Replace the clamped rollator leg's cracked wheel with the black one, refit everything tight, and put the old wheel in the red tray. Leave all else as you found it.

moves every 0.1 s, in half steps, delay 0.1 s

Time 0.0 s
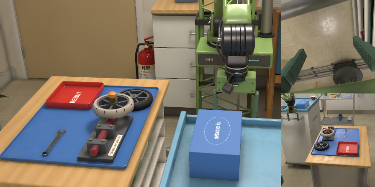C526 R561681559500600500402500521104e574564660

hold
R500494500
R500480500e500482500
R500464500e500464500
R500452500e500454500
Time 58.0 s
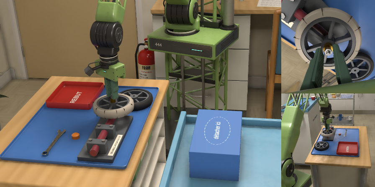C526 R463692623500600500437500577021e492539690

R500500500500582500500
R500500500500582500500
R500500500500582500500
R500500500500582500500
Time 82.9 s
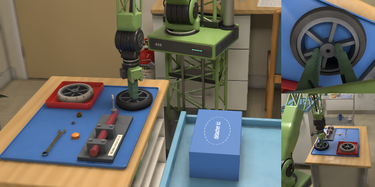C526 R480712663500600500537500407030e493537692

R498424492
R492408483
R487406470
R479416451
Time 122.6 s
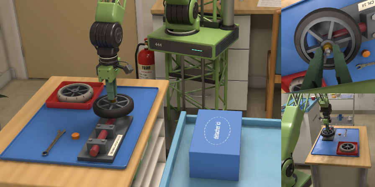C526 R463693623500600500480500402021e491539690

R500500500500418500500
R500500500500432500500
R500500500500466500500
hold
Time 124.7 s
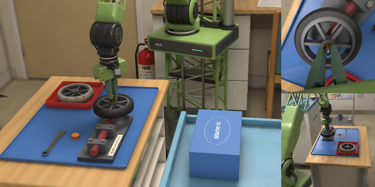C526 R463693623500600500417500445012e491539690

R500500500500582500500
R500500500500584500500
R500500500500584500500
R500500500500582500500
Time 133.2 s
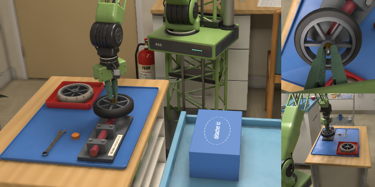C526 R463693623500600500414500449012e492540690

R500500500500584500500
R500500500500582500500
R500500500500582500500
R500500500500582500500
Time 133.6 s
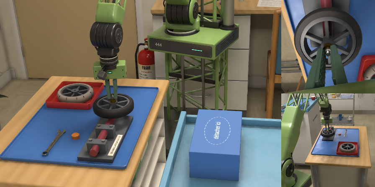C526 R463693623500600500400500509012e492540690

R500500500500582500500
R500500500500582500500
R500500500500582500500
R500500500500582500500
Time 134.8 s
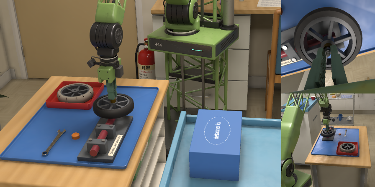C526 R463693623500600500537500593012e491540690

R500500500500582500500
R500500500500582500500
R500500500500582500500
R500500500500582500500
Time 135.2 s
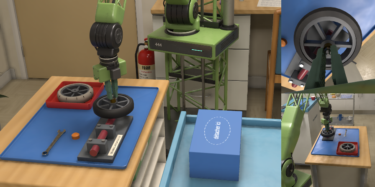C526 R463693623500600500585500553012e491540690

R500500500500582500500
R500500500500582500500
R500500500500560500500
R500500500500528500500
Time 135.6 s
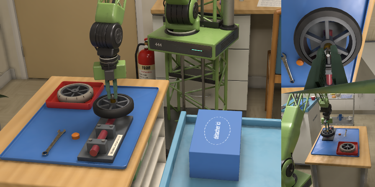C526 R463693623500600500600500494012e491540690

hold
hold
R500500500500498500510
R500500500500498500508
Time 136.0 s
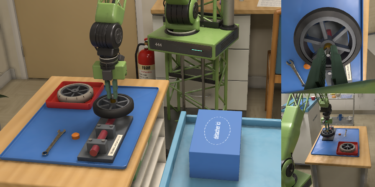C526 R463693623500600500598500481012e491540690

R500500500500500500500
hold
R500500500500492500500
R500500500500462500500
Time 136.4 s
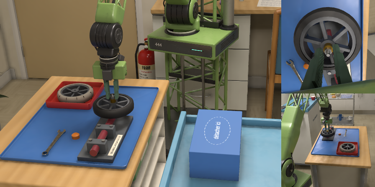C526 R463693623500600500598500482021e491540690

R500500500500434500500
R500500500500422500500
R500500500500418500500
R500500500500418500500
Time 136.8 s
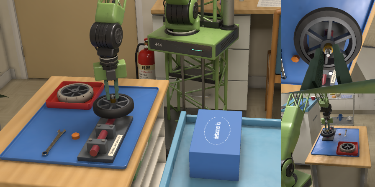C526 R463693623500600500597500523021e491540690

R500500500500420500500
R500500500500420500500
R500500500500418500500
R500500500500418500500
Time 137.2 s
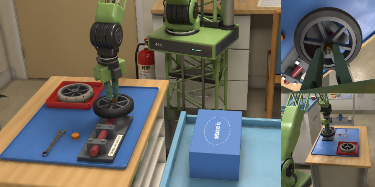C526 R463693623500600500566500575021e491540690

R500500500500420500500
R500500500500420500500
R500500500500420500500
R500500500500418500500
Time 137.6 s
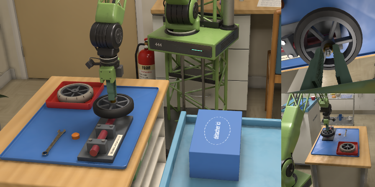C526 R463693623500600500503500600021e491540690

R500500500500418500500
R500500500500420500500
R500500500500420500500
R500500500500418500500
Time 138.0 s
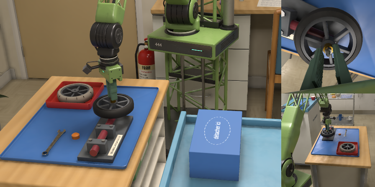C526 R463693623500600500452500587021e491540690

R500500500500418500500
R500500500500420500500
R500500500500420500500
R500500500500420500500
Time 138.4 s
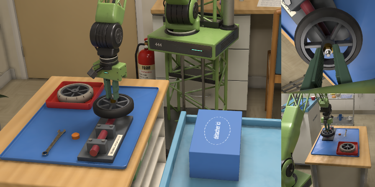C526 R463693623500600500410500544021e491540690

R500500500500418500500
R500500500500418500500
R500500500500420500500
R500500500500420500500
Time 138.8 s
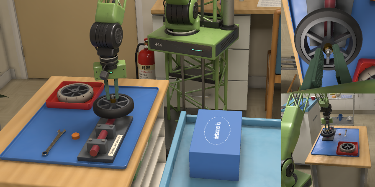C526 R463693623500600500401500483021e491540690

R500500500500418500500
R500500500500420500500
R500500500500446500500
hold
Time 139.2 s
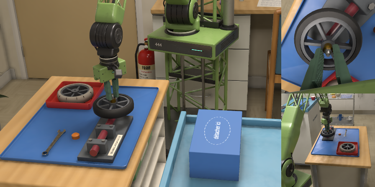C526 R463693623500600500429500430021e491540690

hold
R500500500500500500489
hold
hold
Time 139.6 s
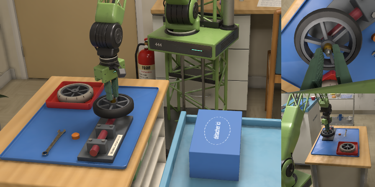C526 R463693623500600500435500424017e491540690

hold
R500500500500502500500
R500500500500528500500
R500500500500560500500
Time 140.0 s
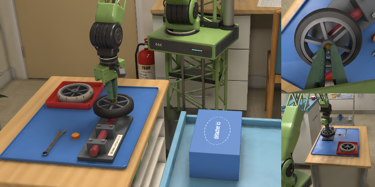C526 R463693623500600500435500424013e491540690

R500500500500576500500
R500500500500578500500
R500500500500578500500
R500500500500580500500
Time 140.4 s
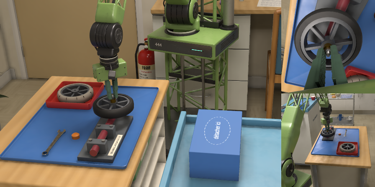C526 R463693623500600500404500473012e491540690

R500500500500580500500
R500500500500580500500
R500500500500578500500
R500500500500578500500
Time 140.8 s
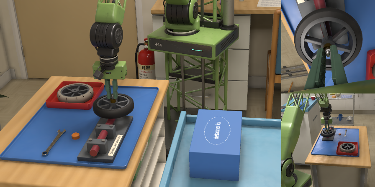C526 R463693623500600500405500532012e491540690

R500500500500580500500
R500500500500580500500
R500500500500580500500
R500500500500580500500
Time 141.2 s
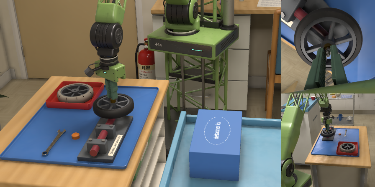C526 R463693623500600500440500580012e491540690

R500500500500578500500
R500500500500578500500
R500500500500580500500
R500500500500580500500
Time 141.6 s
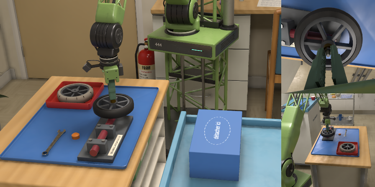C526 R463693623500600500488500599012e491540690

R500500500500580500500
R500500500500578500500
R500500500500570500500
R500500500500558500500
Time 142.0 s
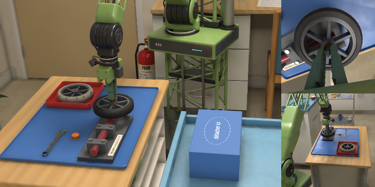C526 R463693623500600500546500589012e491540690

R500500500500544500500
R500500500500532500500
R500500500500520500500
hold
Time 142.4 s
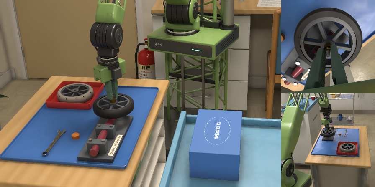C526 R463693623500600500574500567013e491540690

hold
R500500500500502500510
R500500500500502500507
hold
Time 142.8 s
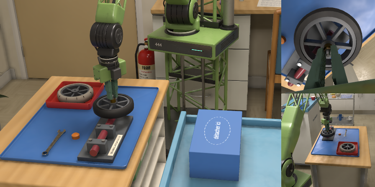C526 R463693623500600500577500564021e491540690

hold
hold
R500484500
R500466500500500500512
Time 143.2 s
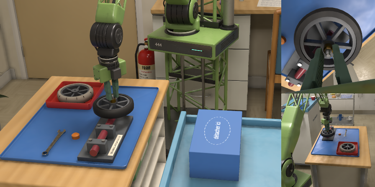C526 R463693623500600500577500564020e492539690

R500460500
R500466500
R500478500
hold
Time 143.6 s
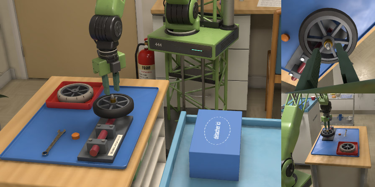C526 R463686623500600500577500564032e493536694

hold
hold
hold
hold
R490496492500478500500
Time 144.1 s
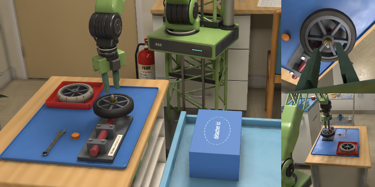C526 R463685623500600500577500564032e493535694

R478492483500456500500
R456504469500442500500
R439516456500432500500
R429528448500428500500
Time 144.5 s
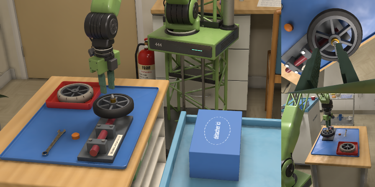C526 R458684620500600500556500583032e491538692

R425532447500426500500
R422536444498426500500
R424540443498426500500
R424540445500426500500
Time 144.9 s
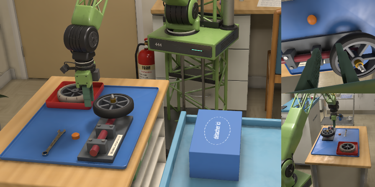C526 R442691608500600500504500600032e480550684

R422544444500424500500
R422546444498424500500
R422546446498424500500
R426546447498422500500
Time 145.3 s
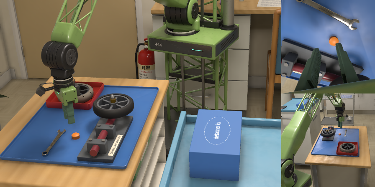C526 R425700596501600500449500586032e469566676

R436544455498422502500
R449536464498426502500
R468526476500436500500
R482518486500450500500
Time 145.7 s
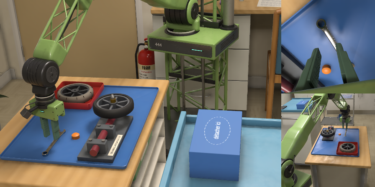C526 R411709586500600500411500545032e460583669

R492508494498472502500
hold
R500500502500500500500
hold
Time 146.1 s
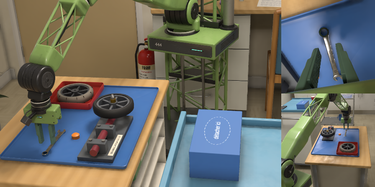C526 R409712584500600500403500522032e459587668

R500500500
R502504500500500500487
R502520500
R502534502500502500500
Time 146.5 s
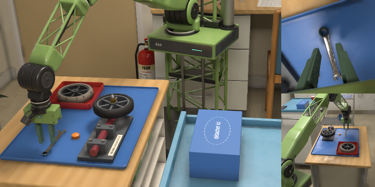C526 R409712584500600500403500523030e459587668

R500536502
R500528500
R500514500
R500504500
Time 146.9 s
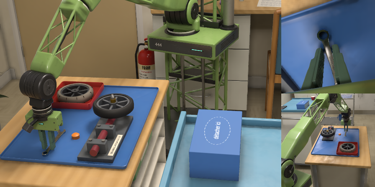C526 R409719584500600500403500523019e458591666

R500498500500500500481
hold
hold
hold
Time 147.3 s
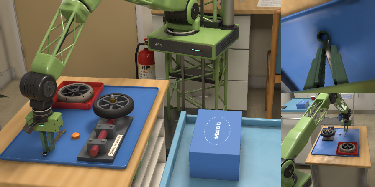C526 R409720584500600500403500523013e458591666

hold
hold
hold
hold
R500486500
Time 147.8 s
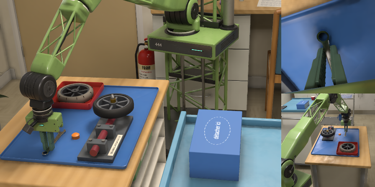C526 R409720584500600500403500523012e458591666

R502470502
R511444504500502500500
R526426504500506500500
R546420506500510500500
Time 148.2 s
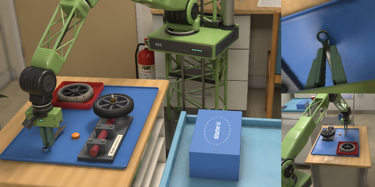C526 R410711585500600500403500525012e461583669

R566426510500512500500
R579438515502512500500
R589446515502512500500
R593460514500512500500
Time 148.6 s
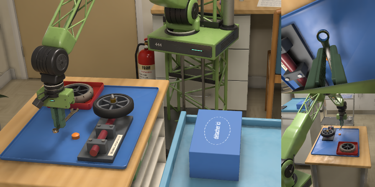C526 R423697587500600500405500532012e469571672

R594472516500512498500
R581486514502512498500
R566498510502512500500
R541508507500510500500
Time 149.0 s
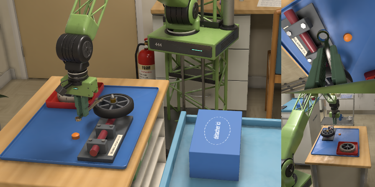C526 R444691590500600500409500542012e483559675

R521512503500506500500
R506510501502504498500
R502504500
R498500500500500500500
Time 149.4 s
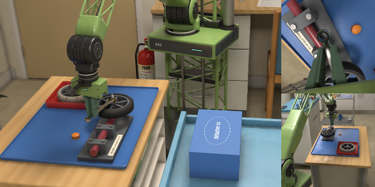C526 R449693591500600500411500546012e484559675

hold
R500500502
R501500506
R502498510
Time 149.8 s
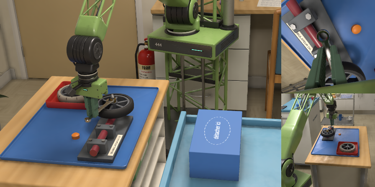C526 R449693591500600500411500546012e484559675

R502498510
R502498510
R502500510
R503500512
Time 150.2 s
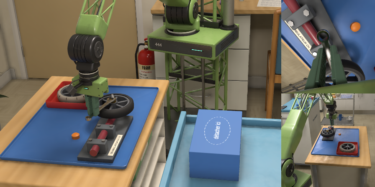C526 R449693593500600500411500546012e485557676

R504500516
R503500514
R500500510500502500500
R495500507500506500500
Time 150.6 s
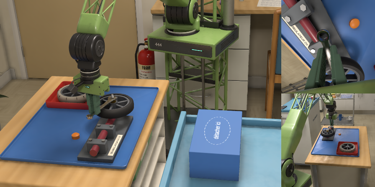C526 R450693596500600500411500546012e485555677

R491500506500508500500
R489500505500510500500
R489500505500510500500
R489500507500510500500
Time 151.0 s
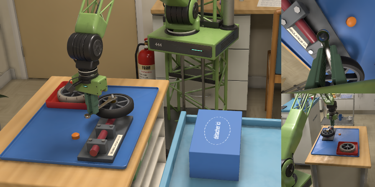C526 R448693597500600500415501553012e484555678

R489500507500510502500
R489500507500510502500
R489500507500510500500
R489500507500510500500
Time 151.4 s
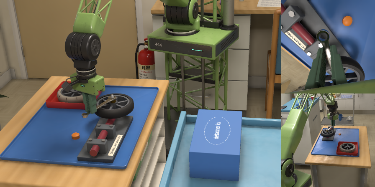C526 R446693598500600500419500559012e483555679

R490500508500510502500
R488500509500512502500
R488500509500512500500
R490500508500510500500
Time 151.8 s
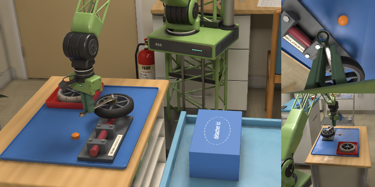C526 R444693600500600500424500566012e481555679

R490500508500510502500
R490500508500510502500
R490500510500512500500
R488500511500512500500
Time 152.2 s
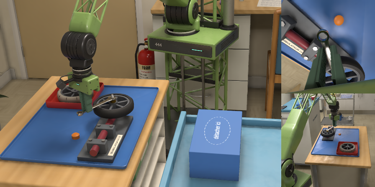C526 R442693601500600500430500571012e480554680

R488500511500512502500
R490498510500510502500
R490500510500512500500
R489500513502512500500
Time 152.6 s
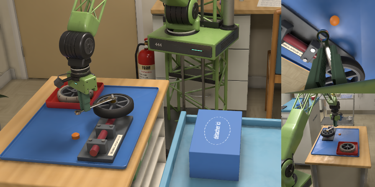C526 R441693603500600499436501577012e479554681

R489500513502512502500
R489498513502512502500
R489500513502512502500
R489498515500512500500
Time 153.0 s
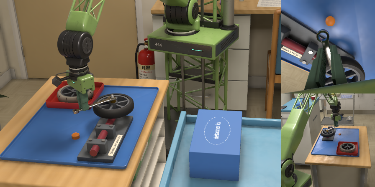C526 R439693605500600500443500582012e478553682

R491498514500512500500
R491500514502512502500
R491500514502512502500
R500498500500500500500
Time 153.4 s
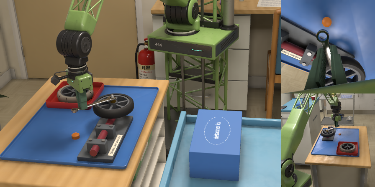C526 R438693606500600499447501585012e478553683

hold
R498498502
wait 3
R498498502502500500500
R501498496502492500500
